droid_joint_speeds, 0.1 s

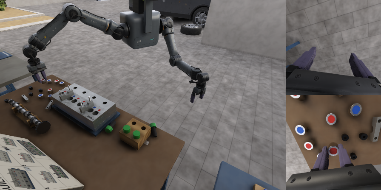R joints -6 123 -86 71 4 52 -110, 69 -852 939, 0 -1 -100, 43 -90 0, 29. L joints 34 -3 -5 64 0 -98 6, 615 183 732, 0 0 -100, 0 100 0, 94. Torso joints 341. Base. Camera 1232 -703 1526, -68 40 -61, 50 86 1

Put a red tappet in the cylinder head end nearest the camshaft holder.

[-0.31, 0.30, 0.55, 0.28, -0.17, -0.03, 0.23, 1.00, -0.01, 0.00, 0.00, 0.01, 0.00, 0.00, 0.00, 0.00, 0.000, 0.000, 0.000, 0.00]
